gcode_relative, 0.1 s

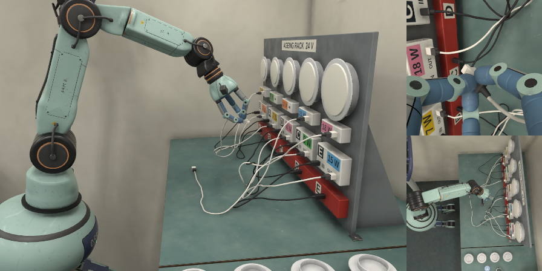R 537 84 1013, 53 -12 -84, -69 51 -51, 4, tips 0 -6 140, 12 2 144, -12 2 144. Base. Camera 349 -893 1252, 6 96 -29, 100 -7 -4

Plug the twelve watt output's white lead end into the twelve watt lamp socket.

G91 G1 X12.7 Y3.1 Z4.6 A-2.4 B-1.9 C5.4 S0.0
